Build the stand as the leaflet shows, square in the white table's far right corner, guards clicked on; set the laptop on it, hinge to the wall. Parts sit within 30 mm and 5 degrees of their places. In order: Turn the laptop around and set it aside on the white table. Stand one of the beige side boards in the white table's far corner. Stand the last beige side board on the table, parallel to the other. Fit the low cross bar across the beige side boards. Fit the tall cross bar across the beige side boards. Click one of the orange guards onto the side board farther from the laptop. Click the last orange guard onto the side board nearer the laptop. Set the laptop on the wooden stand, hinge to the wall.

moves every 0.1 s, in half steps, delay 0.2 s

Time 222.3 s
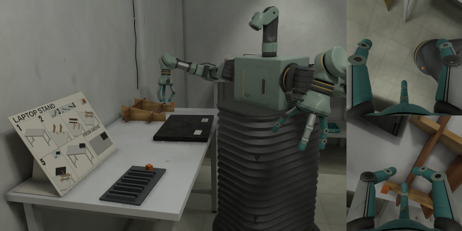C515 R484598698492598484405498531040t500472647i524515647m476514647e556561710 L592581458466594497438480576142t500582647i570459647m429459646e679547451

R452502362498510501500
R456502362500510500500
R460504360500510500500
R463502358498512501500
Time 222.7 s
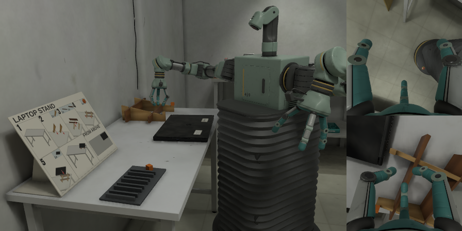C515 R475599676491598484407498538040t500472647i524515647m476514647e545557708 L592581458466594497438480576142t500582647i570459647m429459646e679546452

R467504357498512501500
R470502358498512501500
R473504356498512501500
R477502354497512499500
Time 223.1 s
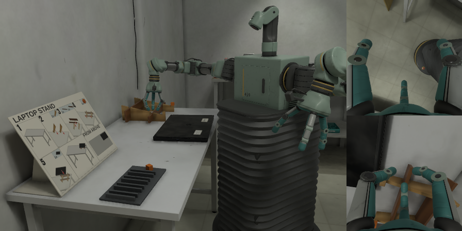C515 R469600653491598485410498543040t500472647i524515647m476514647e531551702 L592581458466594497438480576142t500582647i570459647m429459646e679546452

R480504355499512498500
R481502354500510500500
R484504355500510500500e409464408
R486502355498510501500
